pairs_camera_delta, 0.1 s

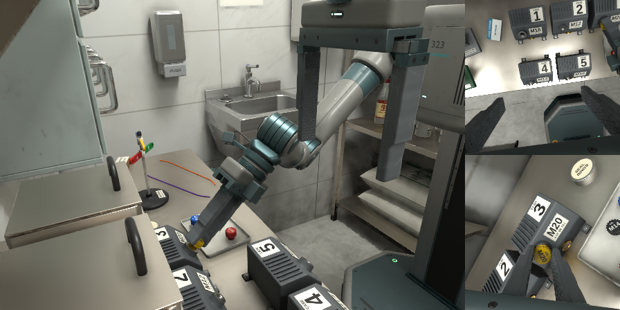R -67 164 643, -61 79 1, 45 34 83, 29. L 135 -9 399, 4 92 39, -43 -34 84, 128. Camera 480, -4 -92 -39

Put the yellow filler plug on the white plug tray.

R: position x=+0 y=-1 z=+0 rotation rx=+16.2 ry=-21.1 rz=-0.1 grip=-29 | L: position x=+0 y=+0 z=+0 rotation rx=-0.1 ry=+0.0 rz=+0.0
